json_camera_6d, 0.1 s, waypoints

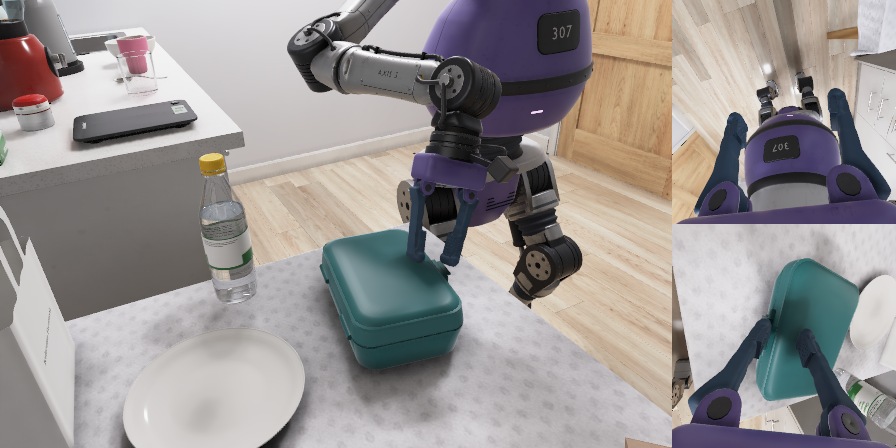R 127 36 649, -17 98 8, -93 -13 -34, 34. L 483 -411 788, 6 87 48, -91 25 -33, 100. Camera 443, -6 -87 -48
{"right": {"position": [0.127, 0.036, 0.649], "rotation": [0.320, 0.136, -0.938, -0.932, -0.133, -0.337], "gripper": 0.034}, "left": {"position": [0.483, -0.411, 0.788], "rotation": [0.413, 0.419, -0.809, -0.909, 0.250, -0.334], "gripper": 0.100}}

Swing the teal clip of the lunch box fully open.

{"right": {"position": [0.128, 0.042, 0.653], "rotation": [0.319, 0.132, -0.938, -0.933, -0.132, -0.336], "gripper": 0.041}, "left": {"position": [0.483, -0.411, 0.788], "rotation": [0.413, 0.419, -0.809, -0.909, 0.250, -0.334], "gripper": 0.100}}
